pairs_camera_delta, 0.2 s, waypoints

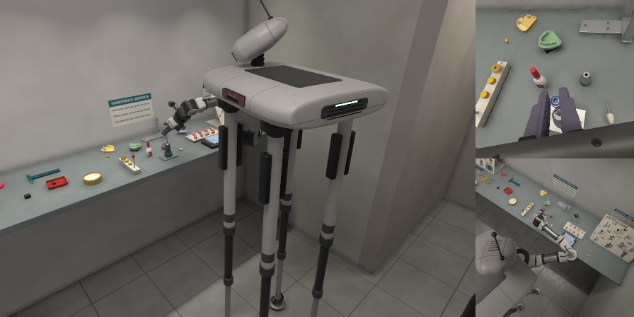R -374 -137 1607, -67 48 57, 41 -40 82, 14. Base. Camera 1595, 1 -89 -45

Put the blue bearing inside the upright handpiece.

position x=+4 y=+5 z=-3 grip=-14 | base forward=+0 left=+0 turn_left=+0.0
